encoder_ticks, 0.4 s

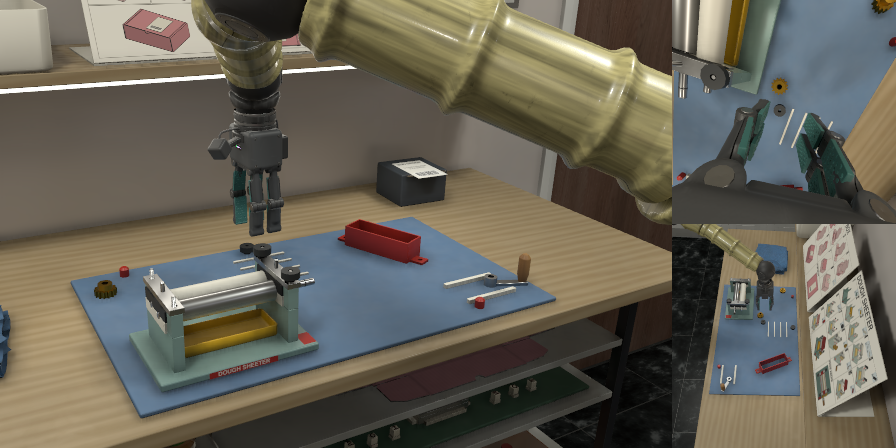R joints 113 18 -76 93 67 -69 62, 445 -861 140, 0 1 -100, 25 -97 -1, 47. Torso joints 603. Base. Camera 653 220 562, -28 -89 -37, -96 29 3
3337,2251,1188,3105,2812,1263,2752,47,603,0,0,2048

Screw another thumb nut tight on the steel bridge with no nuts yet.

3346,2348,1239,3005,2771,1323,2365,54,604,0,0,2048
